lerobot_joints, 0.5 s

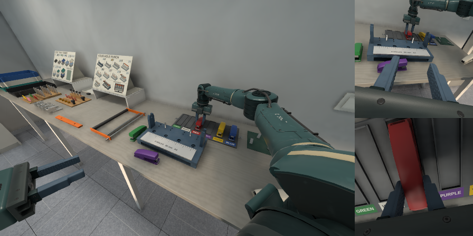R joints 89 48 -101 46 -80 82 -125, 565 -466 908, -2 4 -100, -84 -54 0, 30. L joints 42 70 -50 129 -49 27 -56, 389 91 1072, 26 -95 -18, -97 -26 1, 48. Torso joints 393. Base. Camera 107 -44 1341, 72 -41 -55, -49 -87 0
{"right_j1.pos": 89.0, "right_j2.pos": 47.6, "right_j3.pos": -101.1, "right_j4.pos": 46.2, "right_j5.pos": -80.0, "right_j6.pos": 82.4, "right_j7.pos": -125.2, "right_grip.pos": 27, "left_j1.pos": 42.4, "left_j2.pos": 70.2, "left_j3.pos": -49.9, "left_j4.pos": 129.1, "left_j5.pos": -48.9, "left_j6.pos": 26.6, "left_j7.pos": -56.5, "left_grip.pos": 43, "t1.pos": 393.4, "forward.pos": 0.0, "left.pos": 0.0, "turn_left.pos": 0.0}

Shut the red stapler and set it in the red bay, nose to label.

{"right_j1.pos": 88.7, "right_j2.pos": 47.6, "right_j3.pos": -101.2, "right_j4.pos": 46.3, "right_j5.pos": -80.3, "right_j6.pos": 81.8, "right_j7.pos": -125.1, "right_grip.pos": 18, "left_j1.pos": 42.4, "left_j2.pos": 70.1, "left_j3.pos": -49.9, "left_j4.pos": 129.1, "left_j5.pos": -48.9, "left_j6.pos": 26.6, "left_j7.pos": -56.4, "left_grip.pos": 43, "t1.pos": 393.3, "forward.pos": -0.2, "left.pos": -0.1, "turn_left.pos": 0.0}
